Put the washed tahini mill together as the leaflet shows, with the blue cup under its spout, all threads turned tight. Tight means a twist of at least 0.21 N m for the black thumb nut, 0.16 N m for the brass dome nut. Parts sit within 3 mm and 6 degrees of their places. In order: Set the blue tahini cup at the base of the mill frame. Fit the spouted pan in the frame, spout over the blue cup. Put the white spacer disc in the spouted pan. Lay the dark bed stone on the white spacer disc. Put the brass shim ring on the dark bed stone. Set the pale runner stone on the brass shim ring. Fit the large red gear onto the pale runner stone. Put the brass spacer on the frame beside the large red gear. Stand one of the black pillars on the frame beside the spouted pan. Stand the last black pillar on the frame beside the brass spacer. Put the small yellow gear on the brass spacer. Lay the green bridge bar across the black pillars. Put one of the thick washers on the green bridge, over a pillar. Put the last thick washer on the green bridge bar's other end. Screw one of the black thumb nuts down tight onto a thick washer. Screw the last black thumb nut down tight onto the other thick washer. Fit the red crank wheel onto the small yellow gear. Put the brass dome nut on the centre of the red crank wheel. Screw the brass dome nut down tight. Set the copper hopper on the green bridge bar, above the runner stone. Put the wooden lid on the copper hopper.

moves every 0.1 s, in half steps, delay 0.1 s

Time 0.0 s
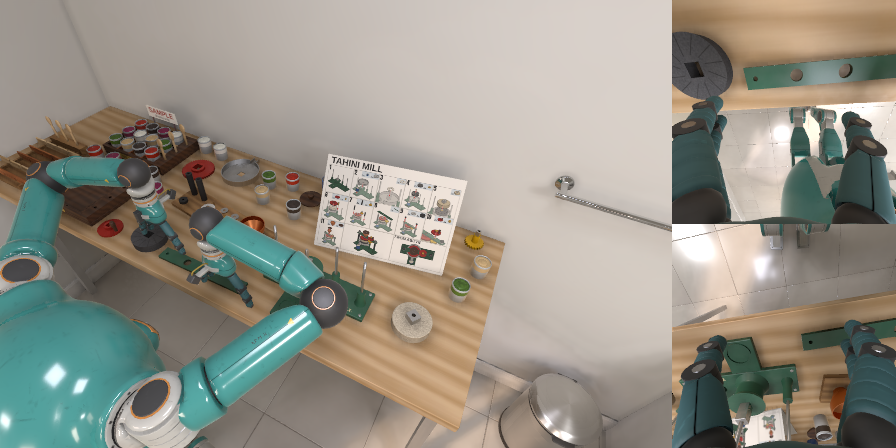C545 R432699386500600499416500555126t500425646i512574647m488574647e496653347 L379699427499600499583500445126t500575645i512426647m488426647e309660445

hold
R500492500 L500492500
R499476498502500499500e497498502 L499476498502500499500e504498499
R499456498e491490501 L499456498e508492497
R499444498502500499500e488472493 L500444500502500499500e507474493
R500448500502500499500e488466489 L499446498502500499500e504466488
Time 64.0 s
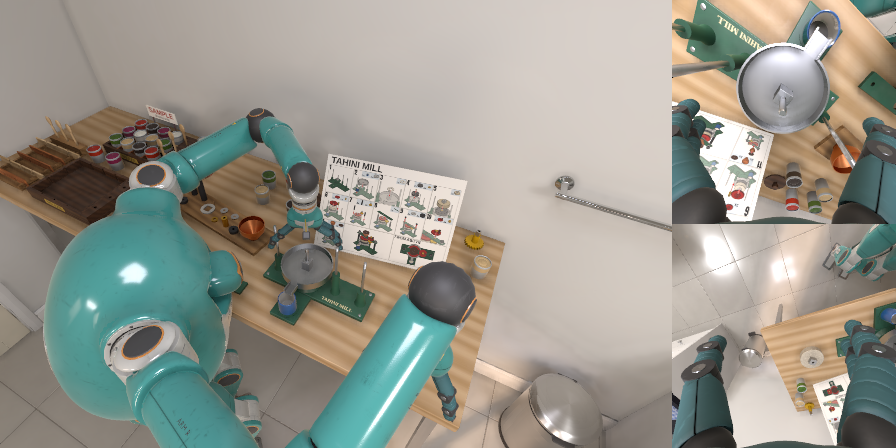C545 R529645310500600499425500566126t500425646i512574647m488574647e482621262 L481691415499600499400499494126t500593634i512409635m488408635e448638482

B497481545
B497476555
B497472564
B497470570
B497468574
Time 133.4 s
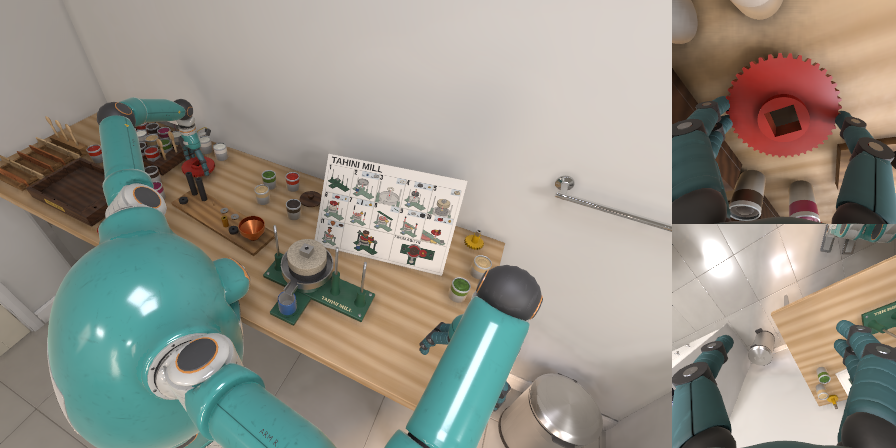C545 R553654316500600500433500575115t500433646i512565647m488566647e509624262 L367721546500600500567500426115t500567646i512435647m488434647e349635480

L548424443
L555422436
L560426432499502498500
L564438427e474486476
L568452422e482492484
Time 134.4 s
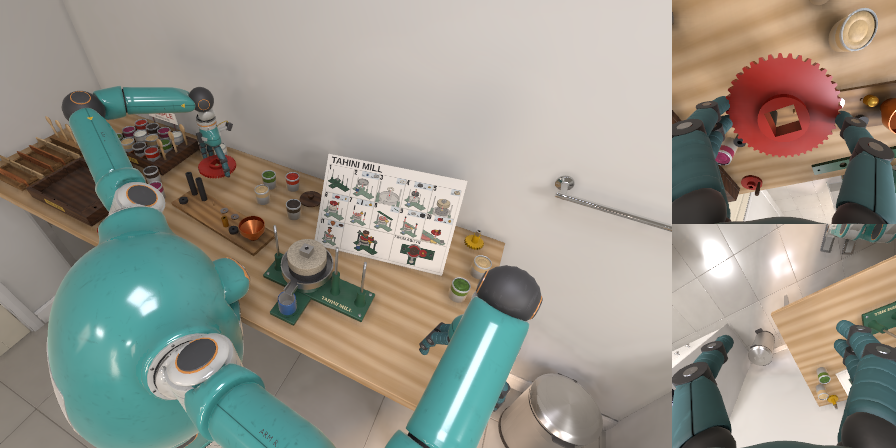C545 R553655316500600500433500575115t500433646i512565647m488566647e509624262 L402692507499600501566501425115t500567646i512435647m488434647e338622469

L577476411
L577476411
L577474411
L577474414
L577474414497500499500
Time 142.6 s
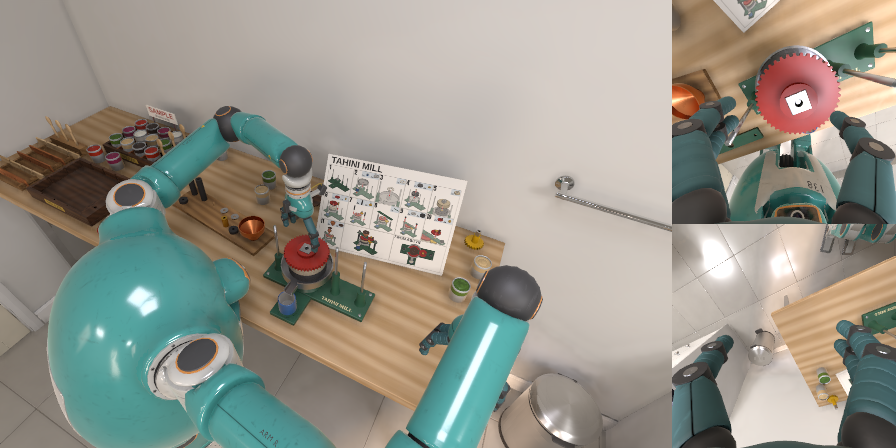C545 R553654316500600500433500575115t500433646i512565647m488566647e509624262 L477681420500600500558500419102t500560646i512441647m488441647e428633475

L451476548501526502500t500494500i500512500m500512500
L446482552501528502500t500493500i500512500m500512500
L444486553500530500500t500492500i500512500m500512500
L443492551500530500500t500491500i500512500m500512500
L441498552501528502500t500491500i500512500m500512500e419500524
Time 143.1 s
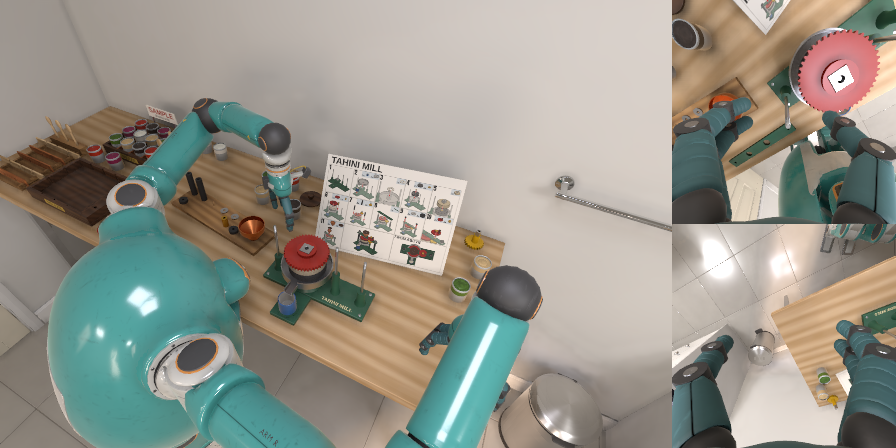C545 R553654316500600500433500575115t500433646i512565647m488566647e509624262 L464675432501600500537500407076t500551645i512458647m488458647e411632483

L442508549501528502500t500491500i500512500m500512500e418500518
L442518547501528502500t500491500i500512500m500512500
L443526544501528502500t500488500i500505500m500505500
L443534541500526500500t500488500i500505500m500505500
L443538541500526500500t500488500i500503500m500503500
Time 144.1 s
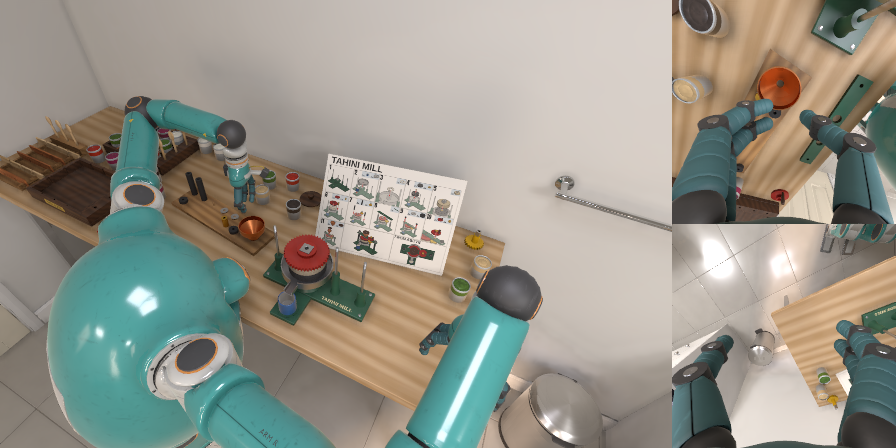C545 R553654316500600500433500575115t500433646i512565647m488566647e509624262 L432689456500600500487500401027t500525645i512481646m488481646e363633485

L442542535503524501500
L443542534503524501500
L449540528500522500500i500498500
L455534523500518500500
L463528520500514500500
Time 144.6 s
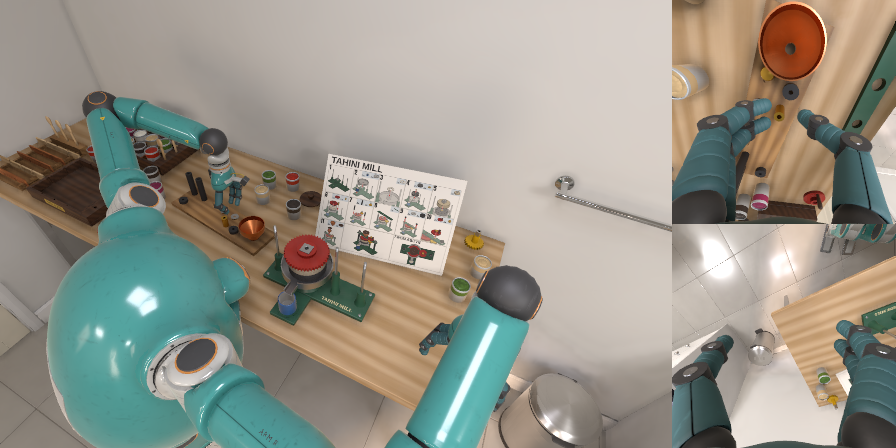C545 R553654316500600500433500575115t500433646i512565647m488566647e509624262 L417701465500600500466500406029t500524646i512478647m488478647e345624474

L471522518500512500500
L479518512501508502500
L486514507501506502500
hold
hold
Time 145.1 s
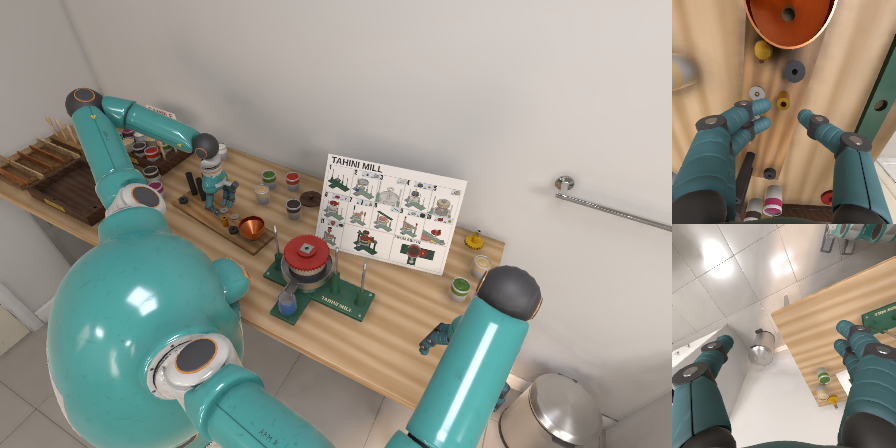C545 R553654316500600500433500575115t500433646i512565647m488566647e509624262 L410707469500600500456500410030t500524646i512477646m488477647e340620470

L500500500
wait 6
L500508500
L499520498
L496534498
L496544498
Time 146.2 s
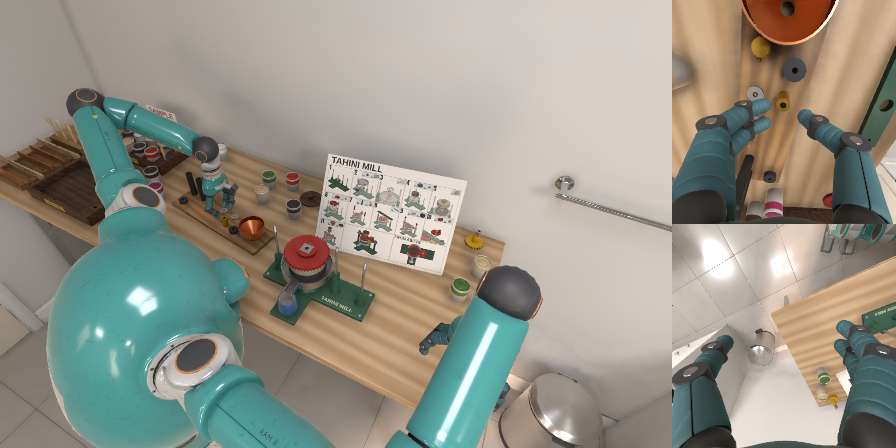C545 R553654316500600500433500575115t500433646i512565647m488566647e509624262 L409710468500600500456500410030t500524646i512477646m488477647e341621470

L499544498
L500536500
L500522500
L500510500
L500504500
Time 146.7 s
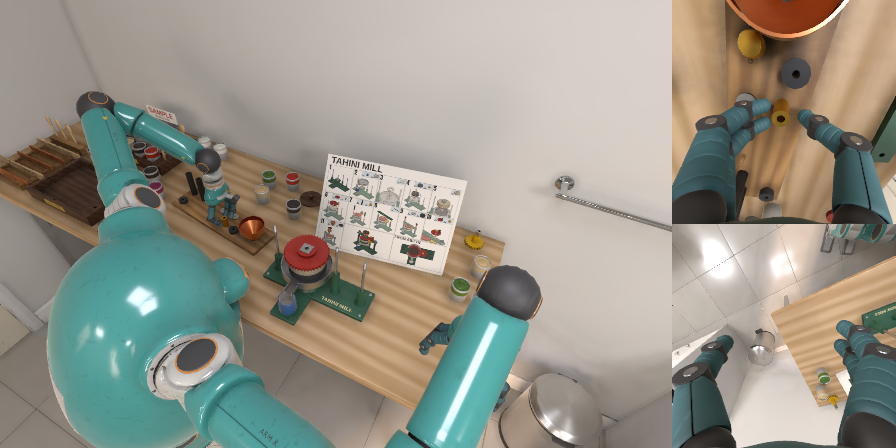C545 R553654316500600500433500575115t500433646i512565647m488566647e509624262 L409719468500600500456500410030t500524646i512477646m488477647e343624474

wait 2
Lt500496500i500504500m500504500
Lt500495500i500505500m500505500
Lt500495500m500505500
Lt500495500i500505500m500505500
Lt500495500i500505500m500505500
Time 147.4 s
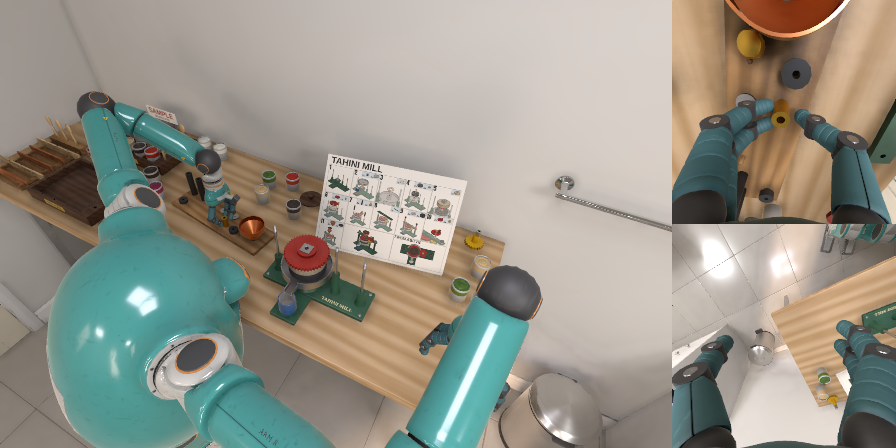C545 R553654316500600500433500575115t500433646i512565647m488566647e509624262 L409719468500600500456500410022t500520646i512481647m488481647e343625474

Lt500495500i500505500m500505500
Lt500495500i500505500m500506500
Lt500495500i500505500m500506500
Lt500499500i500501500m500501500
Lt500495498i500503499m500504498
Lt500491495i500506497m500507496
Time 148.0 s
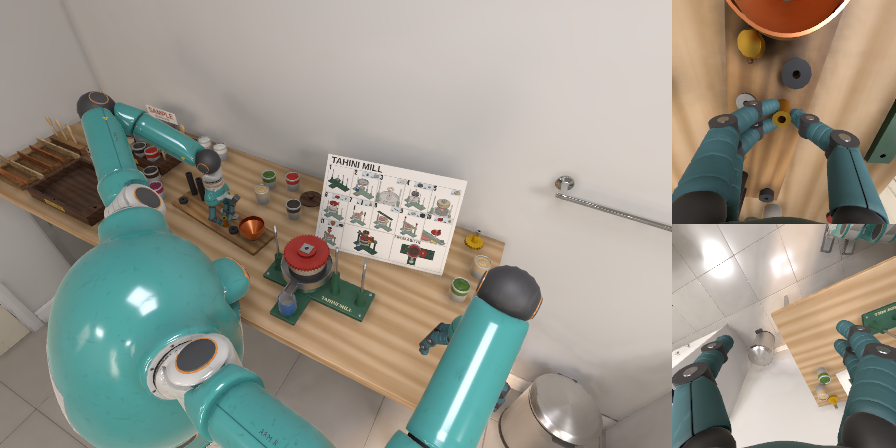C545 R553654316500600500433500575115t500433646i512565647m488566647e509624262 L409719468500600500456500410011t500514646i512487647m488487648e343625474

Lt500488495i500508497m500509496
Lt500489495
Li500508497m500509497
hold
hold
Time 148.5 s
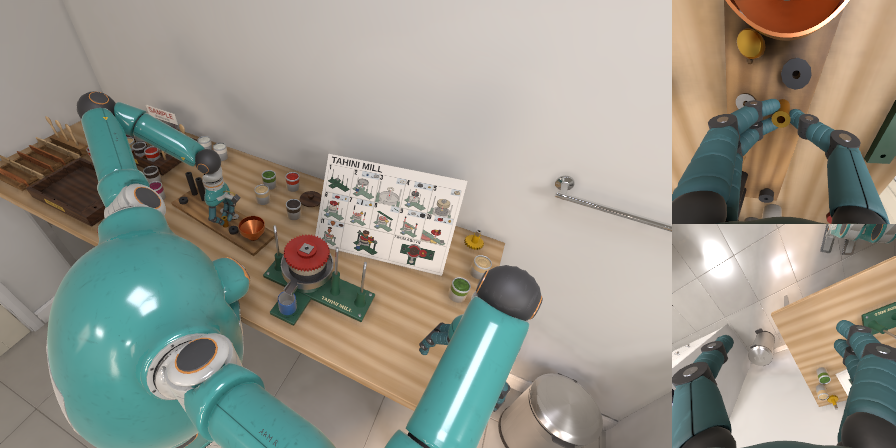C545 R553654316500600500433500575115t500433646i512565647m488566647e509624262 L409719468500600500456500410009t500513645i512487647m488487647e343625474

L500496500
L500490500
L502482499
L508472497
L519458489499500498500
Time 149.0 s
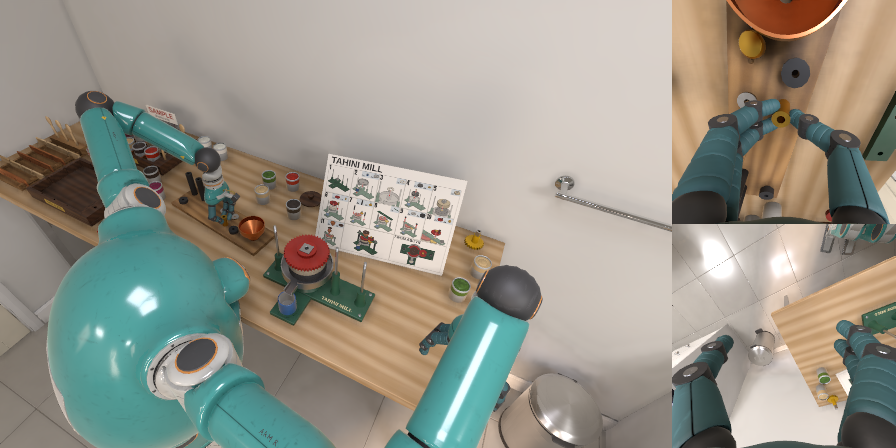C545 R553654316500600500433500575115t500433646i512565647m488566647e509624262 L409717468500600500456500410009t500513645i512487647m488487647e343624473

L535446481
L555438470
L572436460
L584438452e584546556
L588444447
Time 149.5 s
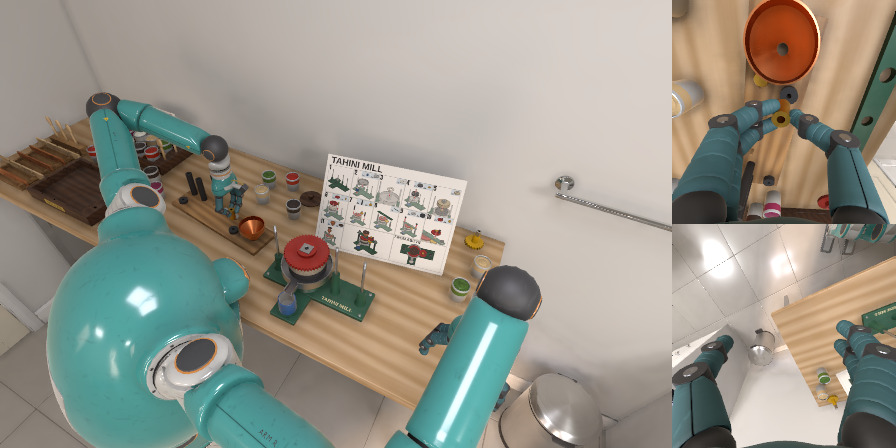C545 R553654316500600500433500575115t500433646i512565647m488566647e509624262 L421703462500600500456500410009t500513645i512487647m488487647e349628478

L591446445502500499500
L591448442501500497500
L590450441
L590450441
L592452440e632494487
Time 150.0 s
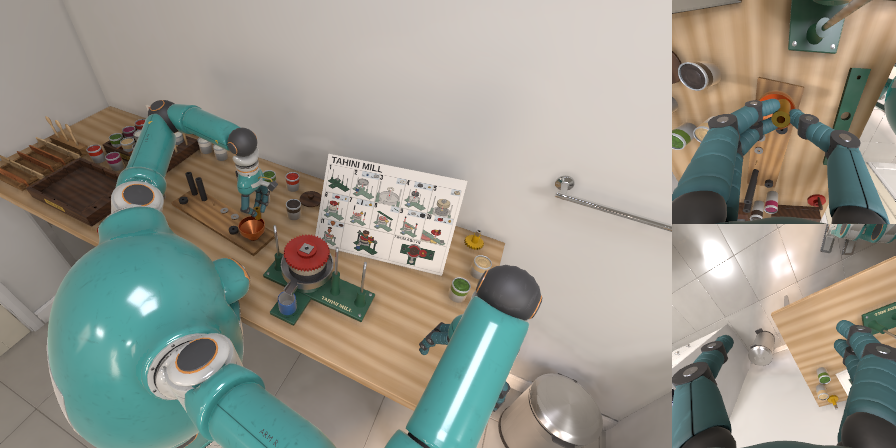C545 R553654316500600500433500575115t500433646i512565647m488566647e509624262 L445688447501600501456501410009t500513645i512487647m488487647e383638489

L591454438499502498500e625484473
L590458436e618482463
L590462434e611476453
L591468431502502499500e600460444
L590468429e591458435
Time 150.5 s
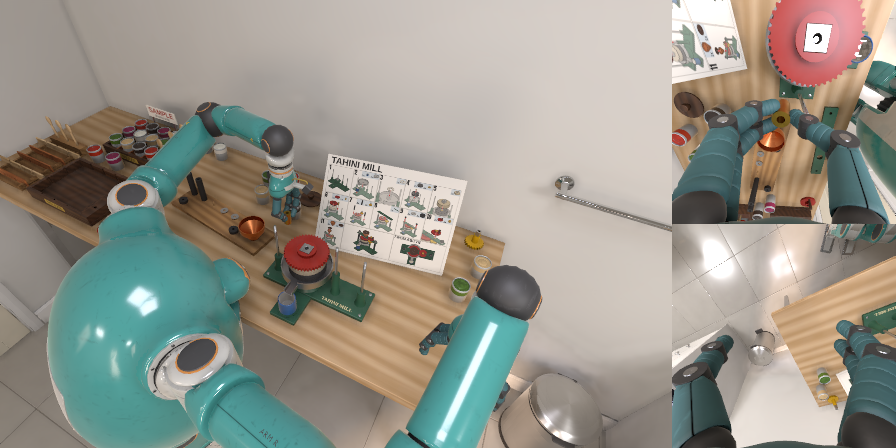C545 R553655316500600500433500575115t500433646i512565647m488566647e509624262 L470676430501600501455501411009t500513645i512487647m488487647e417634481

L588470430501500497500e586472431
L588472430e581480428
L580480433
L570486440501502497500
L550494456
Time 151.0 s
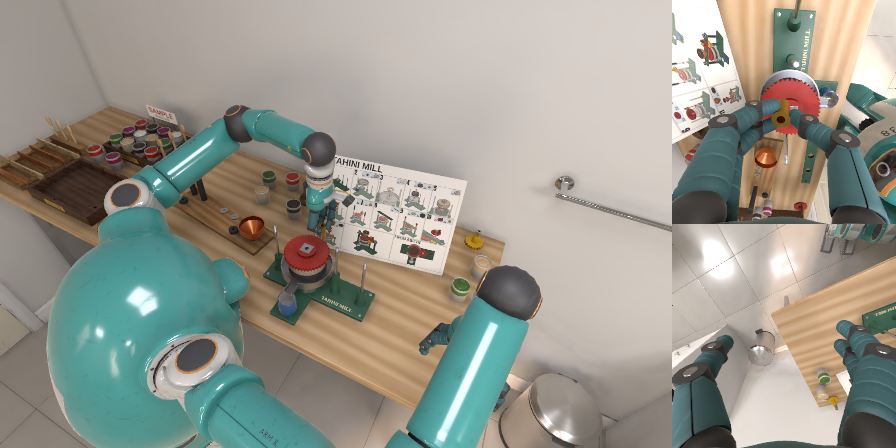C545 R553655316500600500433500575115t500433646i512565647m488566647e509624262 L494668411502600502455502411009t500513645i512487647m488487647e441626461

L530500472
L514500488
L505500497
hold
hold
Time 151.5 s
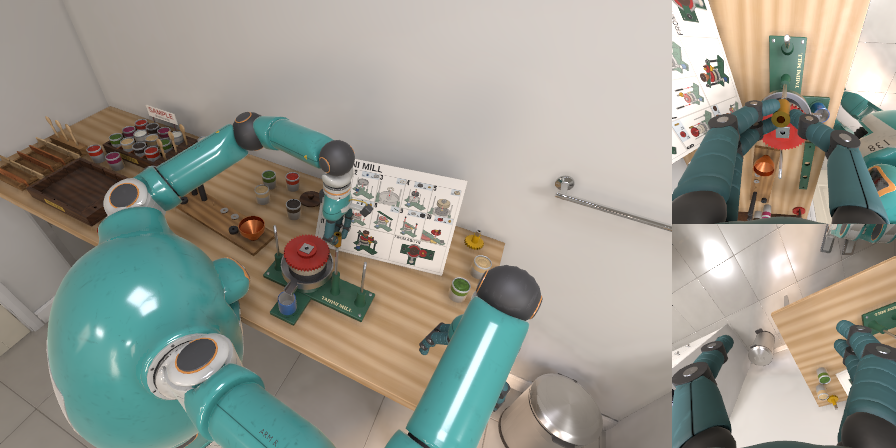C545 R553654316500600500433500575115t500433646i512565647m488566647e509624262 L502668404503600502454503411009t500513645i512487647m488487647e447625453

hold
L500502500
L500504500503500501500t500490496i500509496m500510496
L499508498
L501510497504500499500
L501510497
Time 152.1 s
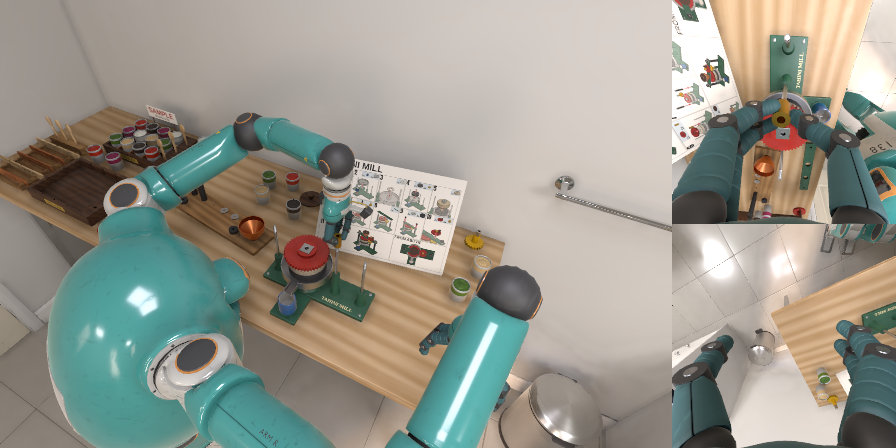C545 R553654316500600500433500575115t500433646i512565647m488566647e509624262 L502669404503600503454504411008t500513645i512488646m488487647e448625453

L500506500
L500506500
L500508500
L500516500
L500526500
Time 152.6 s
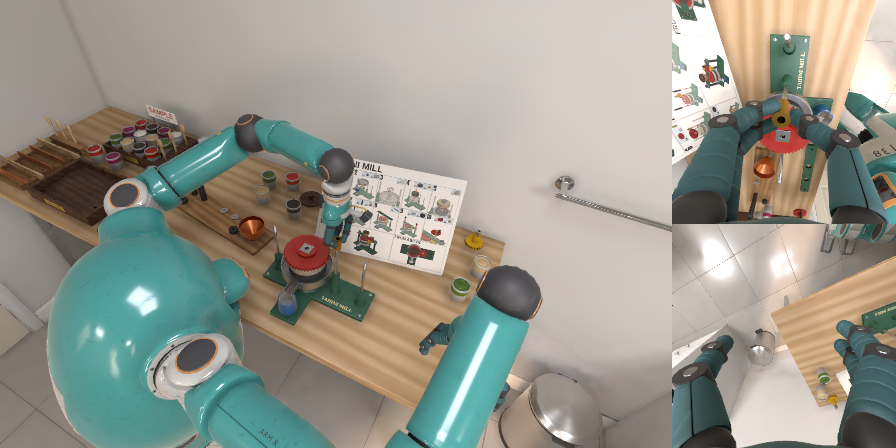C545 R553654316500600500433500575115t500433646i512565647m488566647e509624262 L502672404503600505454505411008t500513645i512488646m488487647e448626453

L500534500
L500538500
L500540500
L500540500
L500540500t500492497i500507497m500508497
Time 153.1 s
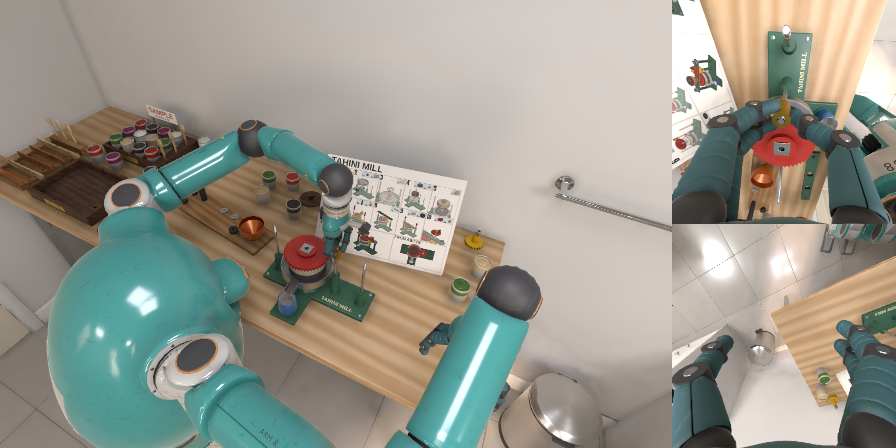C545 R553654316500600500433500575115t500433646i512565647m488566647e509624262 L502681404503600505454505411008t500513645i512488646m488487647e449631454

L500540500t500493498i500506498m500507498
L500540500
L500540500
L500538500
L500534500
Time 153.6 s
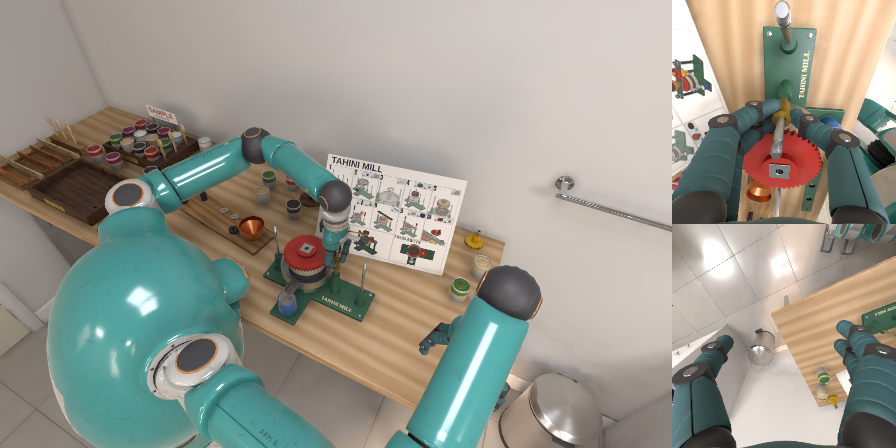C545 R553654316500600500433500575115t500433646i512565647m488566647e509624262 L502693404503600504454505411009t500514646i512488646m488487647e449637456

L500526500
L500518500
L500510500
L500506500
hold
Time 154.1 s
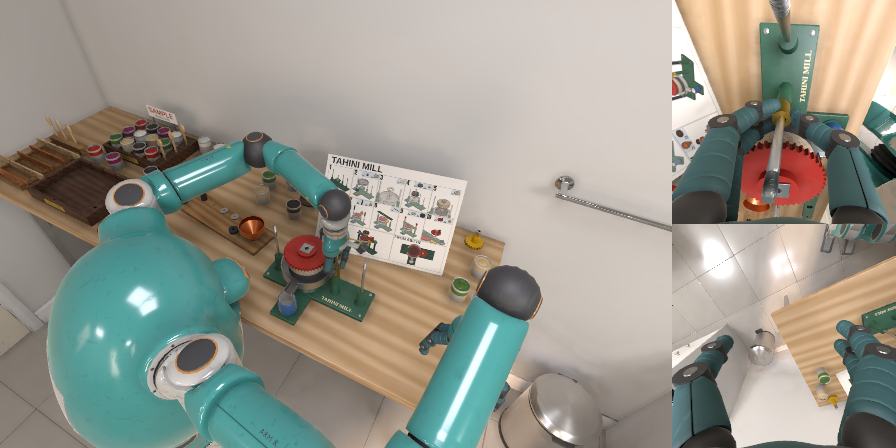C545 R553654316500600500433500575115t500433646i512565647m488566647e509624262 L502698404503600504454505411009t500514646i512488646m488487647e449641456

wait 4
Lt500496499i500503499m500503499
Lt500501500i500501500m500501500
Lt500502500i500498500m500498500
Lt500503500i500497500m500497500
Lt500503500i500496500m500496500
Lt500504500i500496500m500496500
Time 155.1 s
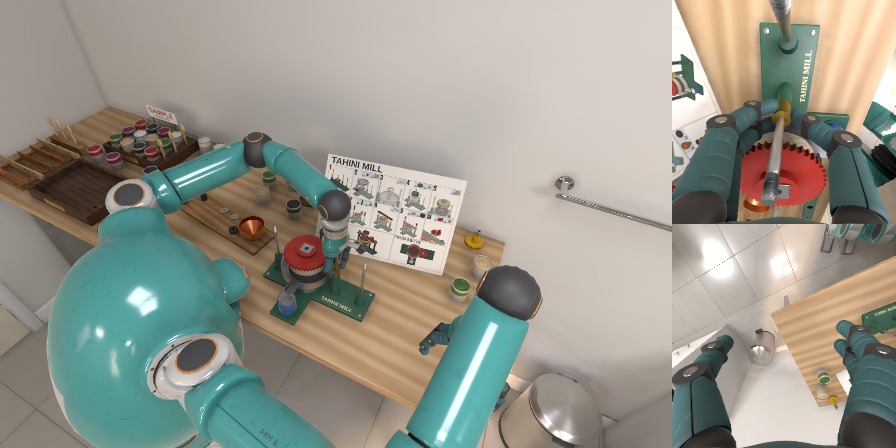C545 R553654316500600500433500575115t500433646i512565647m488566647e509624262 L502698404503600504454505411014t500516646i512485647m488485647e449641456

hold
hold
Lt500500499
Lm500500499
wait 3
L500494500t500505500i500495500m500495500
L500482500t500507500i500493500m500493500
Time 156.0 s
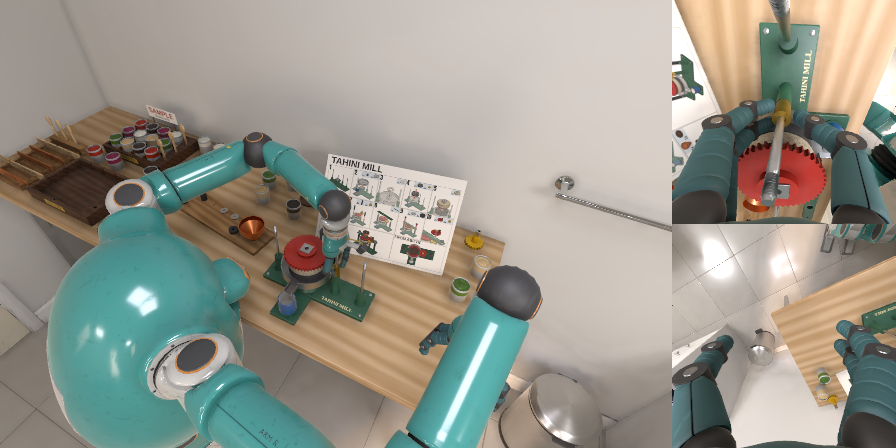C545 R553654316500600500433500575115t500433646i512565647m488566647e509624262 L502698404503600504454505411020t500519645i512482647m488482646e449641456

L500464500
L498448501
L497432502500498500500
L492422506
L475430520500496500500
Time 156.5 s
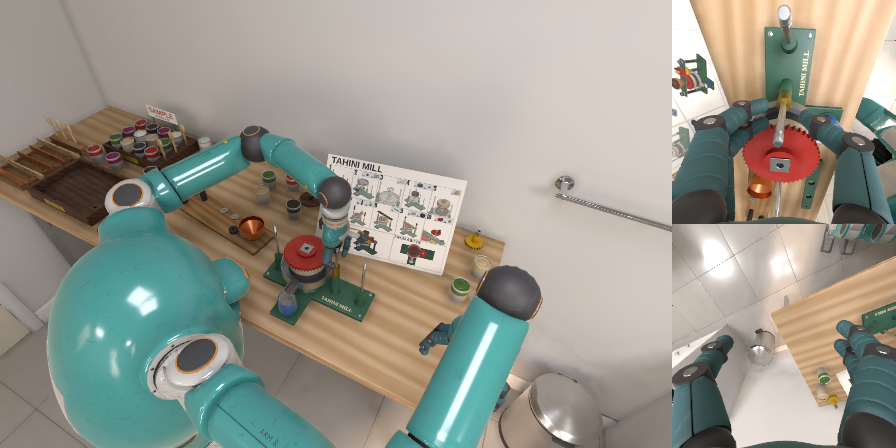C545 R553654316500600500433500575115t500433646i512565647m488566647e509624262 L502687404503600504454505411033t500526645i512475647m488475646e449635456

L457444537498492501500
L437466553498488501500
L420484567498486501500
L410498574498484501500e413494574
L407506576498482501500
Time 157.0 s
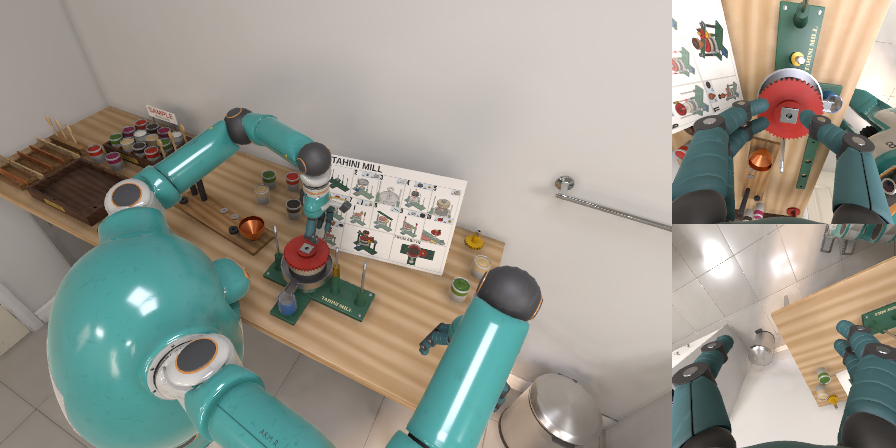C545 R553655316500600500433500575115t500433646i512565647m488566647e509624262 L488674415503600504462505408034t500526645i512475647m488475646e436629467

L405508577498482501500
L405508577498484501500
L405510577499484503500
L407512576501484502500
L407516576500482500500e363500523
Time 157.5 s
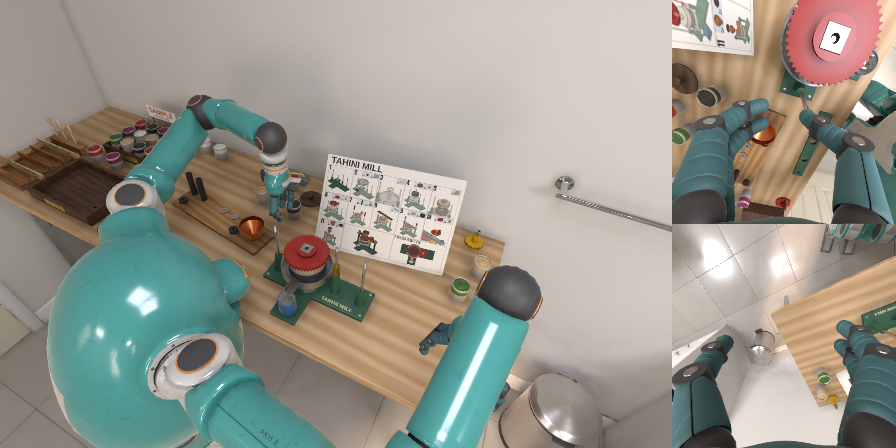C545 R553654316500600500433500575115t500433646i512565647m488566647e509624262 L462676436502600503478503403034t500526645i512475647m488475646e406630484

L407518576498482501500e356494509
L405518577499484503500e356494494
L405518577499484503500e356490477
L408516578498482501500e359482460
L408518578498482501500
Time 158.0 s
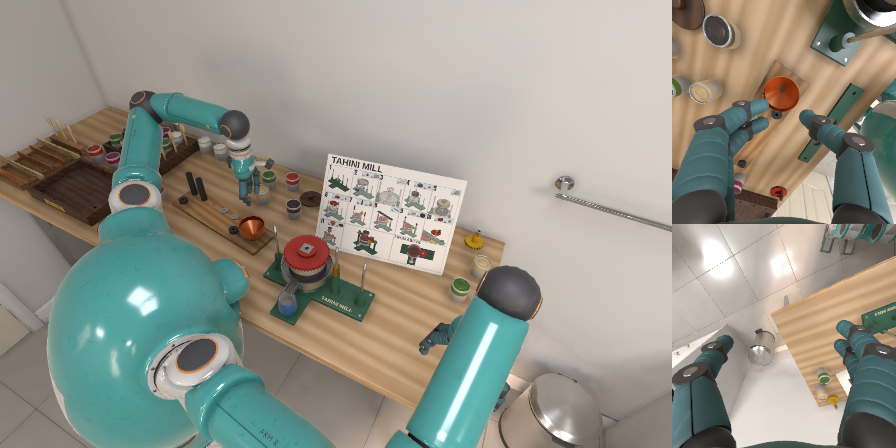C545 R553654316500600500433500575115t500433646i512565647m488566647e509624262 L436681457502600502493502400034t500526645i512475647m488475646e367629485

L405518577501484502500
L405518577501484502500
L407518576500484500500e414476428
L405518577500482500500e432482432
L405518577498482501500e448484441
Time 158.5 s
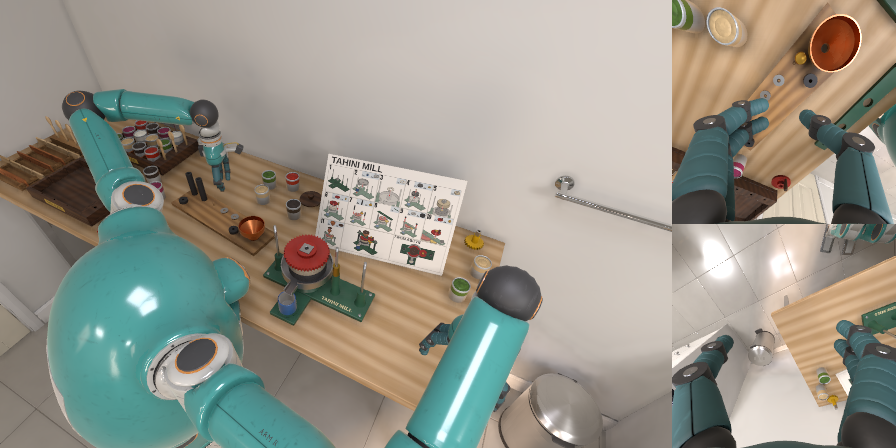C545 R553655316500600500433500575115t500433646i512565647m488566647e509624262 L411686478501600501509501400034t500526645i512475647m488475646e336622467

L405518577499484503500e461486449
L407518576501484502500e470490460
L408518575501484502500e480494470
L414516569500484500500
L424516559498486501500
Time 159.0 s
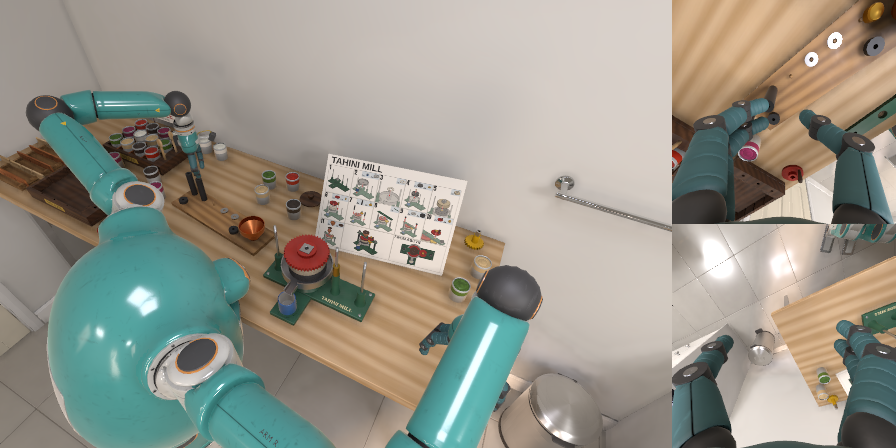C545 R553654316500600500433500575115t500433646i512565647m488566647e509624262 L385691498501600500525500403034t500526645i512475647m488475646e326618454

L447508543501490502500
L468506527501494502500
L485502513
hold
hold
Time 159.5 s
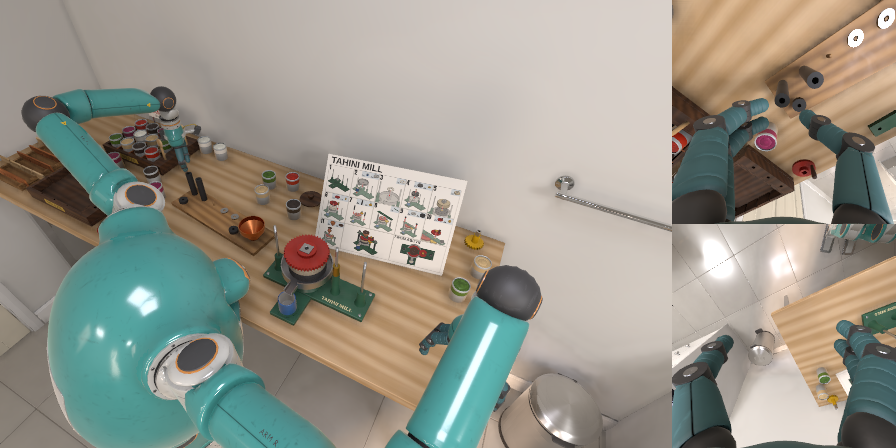C545 R553654316500600500433500575115t500433646i512565647m488566647e509624262 L372693509500600500533499406034t500526645i512475647m488475646e325618453

hold
hold
L502510499
L502520499
L503534501
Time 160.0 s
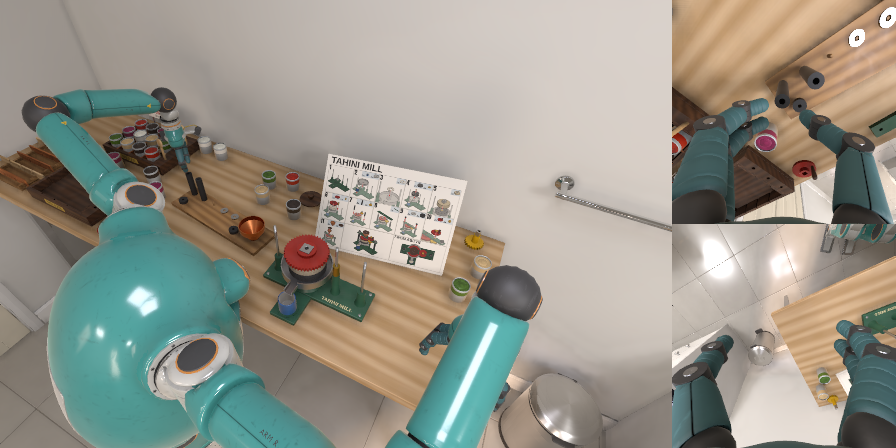C545 R553654316500600500433500575115t500433646i512565647m488566647e509624262 L372695508500600500533500406034t500526645i512475647m488475646e325618453

L503544501
L502548499
L502546499
L500540500
L500532500
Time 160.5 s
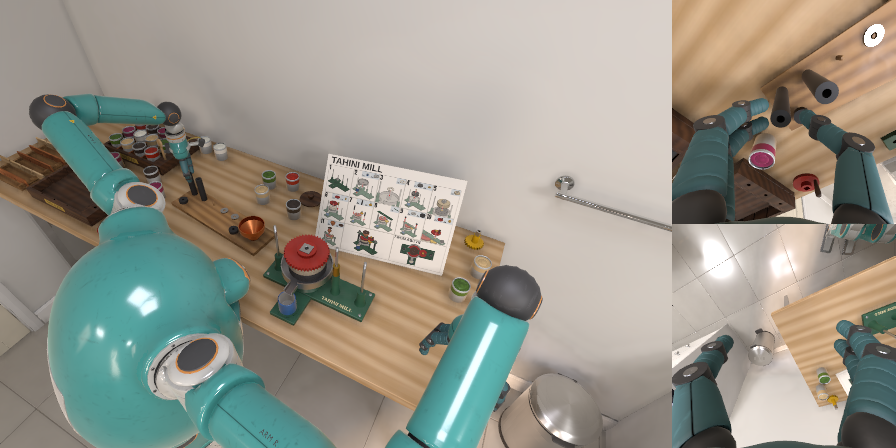C545 R553654316500600500433500575115t500433646i512565647m488566647e509624262 L372706508500600500533500406034t500526645i512475647m488475646e327619456

L500520500e499508506
L500510500
L500504500
L500502500
hold
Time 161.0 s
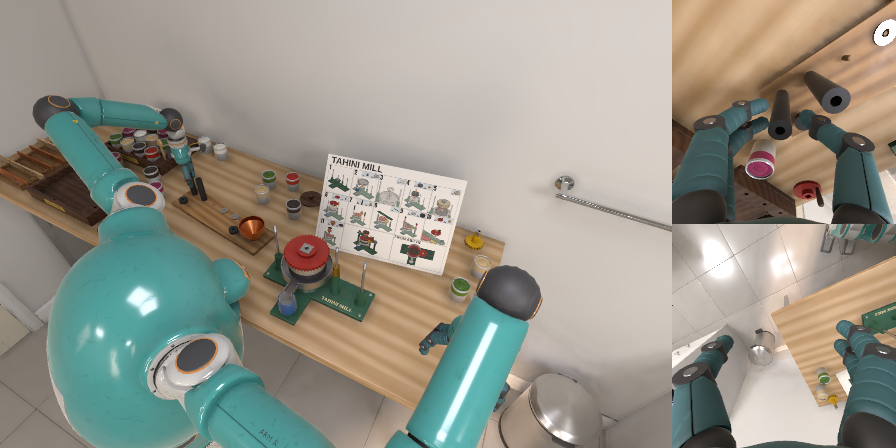C545 R553654316500600500433500575115t500433646i512565647m488566647e509624262 L372710508500600500533500406034t500526645i512475647m488475646e328620458

hold
Lt500496500i500505500m500504500
hold
Lt500496500i500505500m500504500
Lt500496500i500505500m500504500
Lt500496500i500505500m500504500
Lt500496500i500505500m500504500
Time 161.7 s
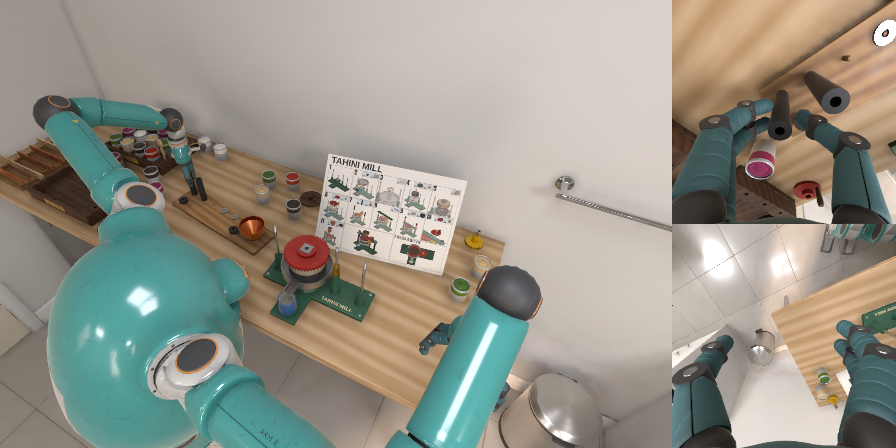C545 R553654316500600500433500575115t500433646i512565647m488566647e509624262 L372710508500600500533500406024t500521645i512481647m488479646e328620458

Lt500496500i500505500m500504500
Lt500496500i500505500m500504500
Lt500496500i500506500m500504500
Lt500501500i500501499m500505500
Lt500497499i500503498m500502499
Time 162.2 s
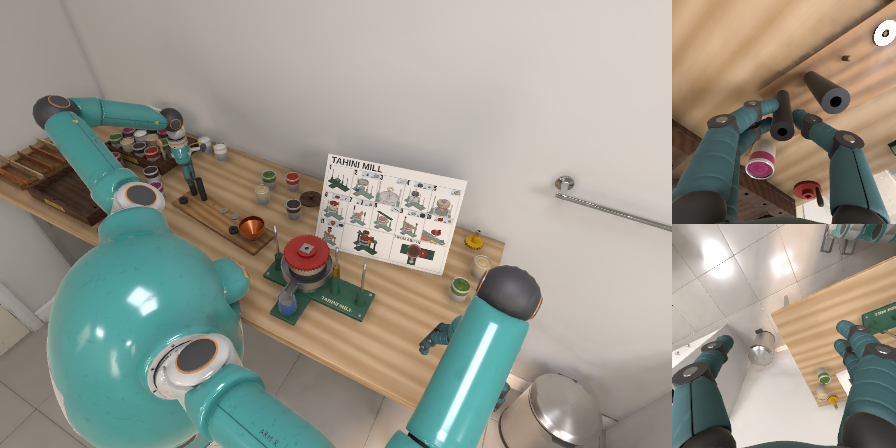C545 R553654316500600500433500575115t500433646i512565647m488566647e509624262 L372710508500600500533500406014t500516646i512486647m488484647e328620458

Lt500491497i500507497m500505498
Lt500485494i500511496m500508496
Lt500488495i500509497m500507497
Li500509497
Lt500490496
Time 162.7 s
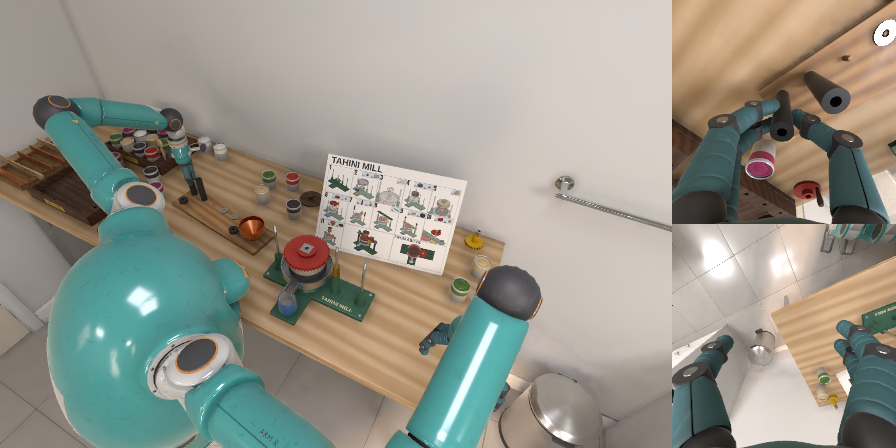C545 R553654316500600500433500575115t500433646i512565647m488566647e509624262 L372710508500600500533500406011t500515645i512487646m488486646e328620458

Li500510497
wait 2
L500496500
L500492500
L500482500
L500474500
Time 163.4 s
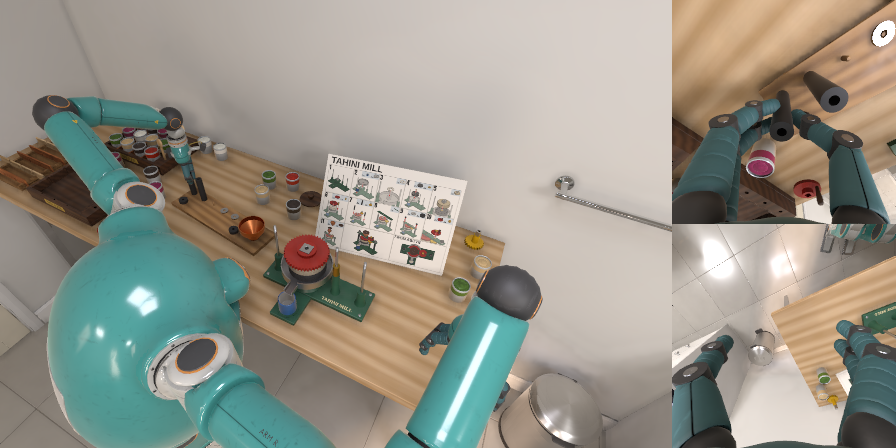C545 R553654316500600500433500575115t500433646i512565647m488566647e509624262 L373709508500600500533500406011t500515645i512488647m488486646e327620457

L500460500
L501444497
L507430493
L517422489t500488495i500511495m500509497
L535424476t500487494i500512495m500510496e495500493
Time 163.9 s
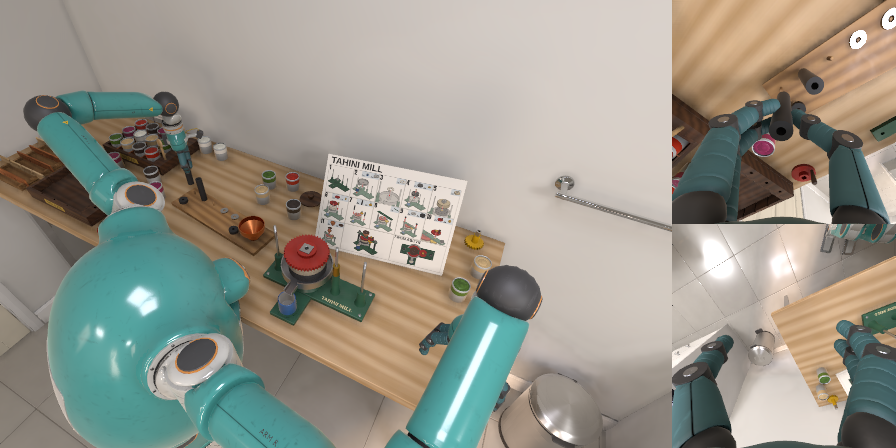C545 R553654316500600500433500575115t500433646i512565647m488566647e509624262 L374694508500600500533500406011t500515645i512488647m488486646e325618454

L553432464t500485493i500513494m500511496e499504503
L570448450
L581462442
L589472435
L589476432
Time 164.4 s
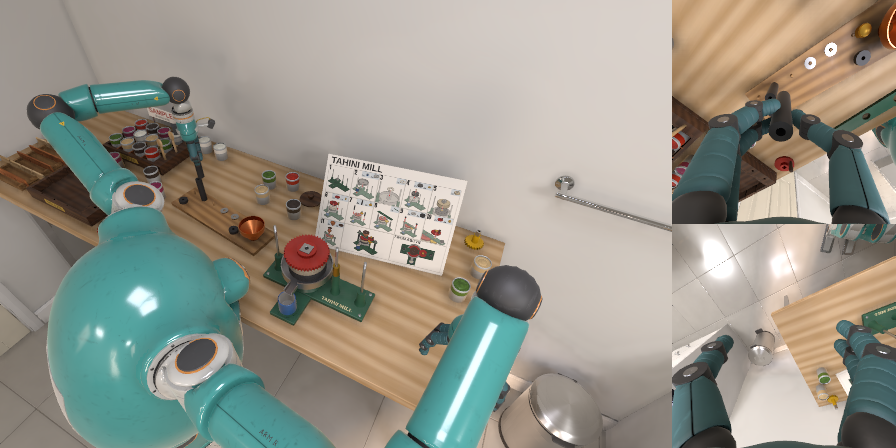C545 R553654316500600500433500575115t500433646i512565647m488566647e509624262 L391679495500600500533500406010t500514645i512488647m488486646e327618455

L588478430500502500500
L587480429
L587480426t500490497i500509497m500507498
L587478426
L585478425497500499500t500490496
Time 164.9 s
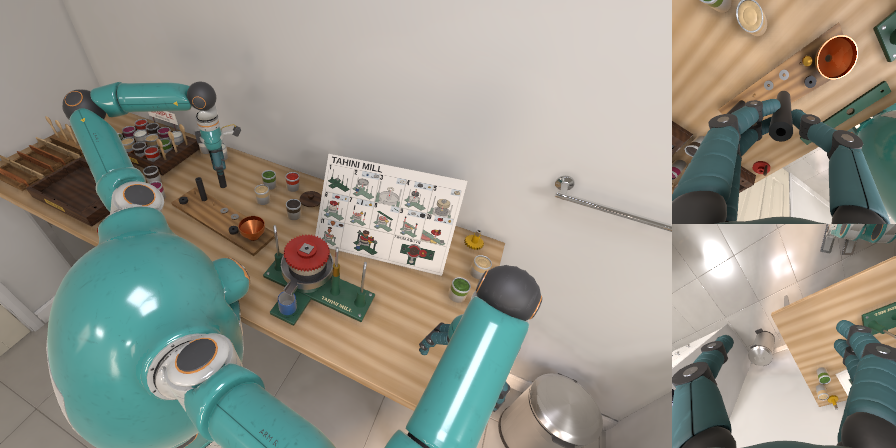C545 R553654316500600500433500575115t500433646i512565647m488566647e509624262 L415673476499600501532501405011t500515645i512488647m488486646e339621469

L582478422
L581478420t500489495i500510496m500508497e617522554
L578478420t500488494i500512495m500509496e626510540
L576476417t500486494i500513495m500511496e632506526
L575478415t500490496i500510496m500508497e633496511
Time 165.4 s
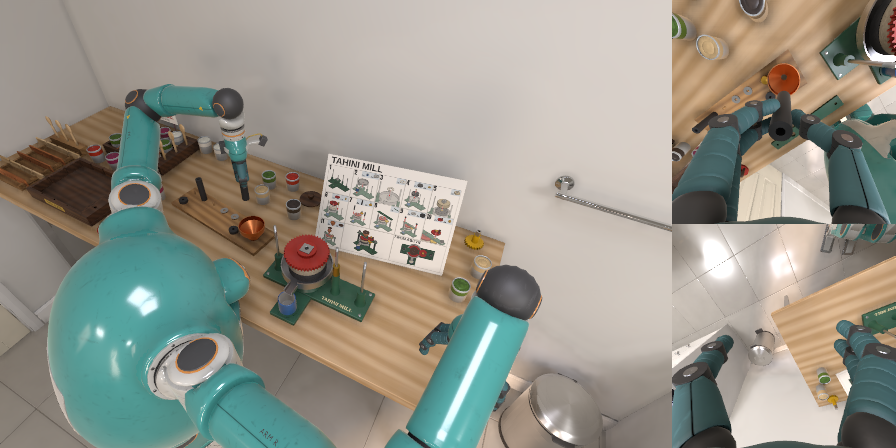C545 R553655316500600500433500575115t500433646i512565647m488566647e509624262 L437667454499600501532501405011t500514645i512488647m488486646e369628485

L575478415
L572482414498502501500m500507497
L564484420e602468472
L554490430e578466469
L537496448m500508497e556482476
